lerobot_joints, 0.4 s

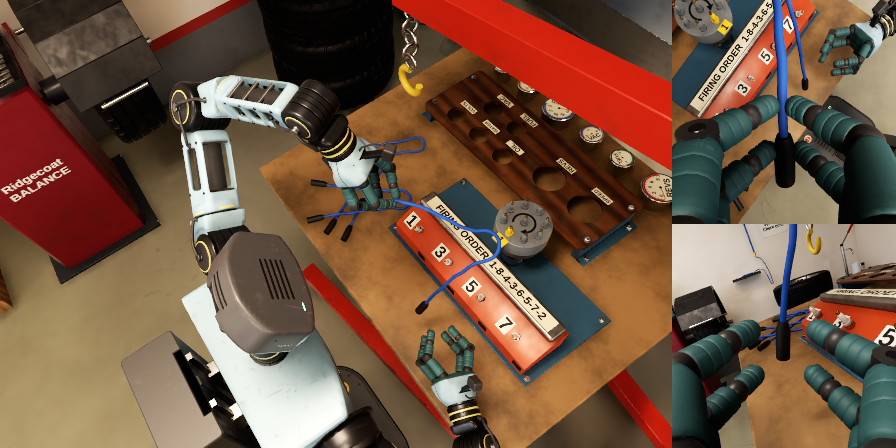R joints -20 69 -24 130 -1 31 150, 336 -83 141, 35 93 9, 90 -30 -32, 30, tips 19 -23 131, 19 23 131, -19 23 131, -19 -23 131. L joints 147 53 -95 115 -47 84 -76, 346 99 434, 27 -39 -88, -82 -57 0, 3, tips 18 8 132, 19 -11 132, -19 -12 131, -19 13 131. Torso joints 657. Base. Camera 81 -326 1215, 19 48 -86, 83 -55 -12
{"right_j1.pos": -20.3, "right_j2.pos": 68.9, "right_j3.pos": -24.5, "right_j4.pos": 130.0, "right_j5.pos": -1.2, "right_j6.pos": 30.8, "right_j7.pos": 150.4, "right_grip.pos": 27, "right_thumb_x.pos": 18.6, "right_thumb_y.pos": -23.2, "right_thumb_z.pos": 131.0, "right_index_x.pos": 18.6, "right_index_y.pos": 22.8, "right_index_z.pos": 130.6, "right_middle_x.pos": -18.6, "right_middle_y.pos": 22.8, "right_middle_z.pos": 130.6, "right_ring_x.pos": -18.6, "right_ring_y.pos": -22.7, "right_ring_z.pos": 130.6, "left_j1.pos": 146.9, "left_j2.pos": 53.4, "left_j3.pos": -94.6, "left_j4.pos": 115.0, "left_j5.pos": -46.8, "left_j6.pos": 83.5, "left_j7.pos": -75.9, "left_grip.pos": 3, "left_thumb_x.pos": 18.4, "left_thumb_y.pos": 8.0, "left_thumb_z.pos": 131.6, "left_index_x.pos": 18.6, "left_index_y.pos": -11.0, "left_index_z.pos": 132.0, "left_middle_x.pos": -18.6, "left_middle_y.pos": -12.2, "left_middle_z.pos": 130.8, "left_ring_x.pos": -18.6, "left_ring_y.pos": 13.0, "left_ring_z.pos": 130.5, "t1.pos": 657.0, "forward.pos": 0.0, "left.pos": 0.0, "turn_left.pos": 0.0}

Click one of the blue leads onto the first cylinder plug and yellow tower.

{"right_j1.pos": 1.5, "right_j2.pos": 60.2, "right_j3.pos": -44.7, "right_j4.pos": 131.7, "right_j5.pos": -4.1, "right_j6.pos": 13.1, "right_j7.pos": 152.9, "right_grip.pos": 27, "right_thumb_x.pos": 18.6, "right_thumb_y.pos": -22.5, "right_thumb_z.pos": 130.3, "right_index_x.pos": 18.6, "right_index_y.pos": 22.9, "right_index_z.pos": 130.5, "right_middle_x.pos": -18.6, "right_middle_y.pos": 22.9, "right_middle_z.pos": 130.5, "right_ring_x.pos": -18.6, "right_ring_y.pos": -22.8, "right_ring_z.pos": 130.5, "left_j1.pos": 146.9, "left_j2.pos": 53.4, "left_j3.pos": -94.6, "left_j4.pos": 115.1, "left_j5.pos": -46.8, "left_j6.pos": 83.5, "left_j7.pos": -75.9, "left_grip.pos": 0, "left_thumb_x.pos": 18.5, "left_thumb_y.pos": -27.5, "left_thumb_z.pos": 104.9, "left_index_x.pos": 18.6, "left_index_y.pos": 36.7, "left_index_z.pos": 87.2, "left_middle_x.pos": -18.6, "left_middle_y.pos": 33.7, "left_middle_z.pos": 90.1, "left_ring_x.pos": -18.6, "left_ring_y.pos": -32.1, "left_ring_z.pos": 91.7, "t1.pos": 657.0, "forward.pos": 0.0, "left.pos": 0.1, "turn_left.pos": 0.0}
